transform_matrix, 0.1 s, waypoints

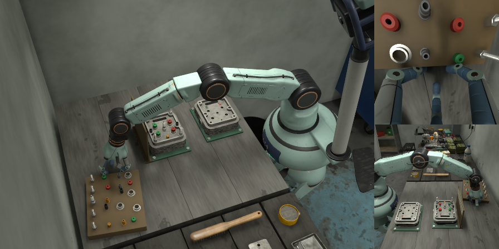R 708 -59 23, 23 1 -97, 79 -58 18, 44, tips 0 -31 147, 25 15 147, -25 14 146. Base. Camera 770 937 1287, -24 -64 -73, -94 34 1
matrix: 0.565 0.794 0.225 0.708 0.814 -0.581 0.008 -0.059 0.137 0.179 -0.974 0.023; gripper: 0.044; thumb: 0.000 -0.031 0.147; index: 0.025 0.015 0.147; middle: -0.025 0.014 0.146
base: 0.000 0.000 0.000

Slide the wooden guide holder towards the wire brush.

matrix: 0.568 0.799 0.200 0.710 0.814 -0.580 0.005 -0.046 0.120 0.160 -0.980 0.023; gripper: 0.049; thumb: 0.000 -0.032 0.147; index: 0.035 0.012 0.148; middle: -0.026 0.014 0.147
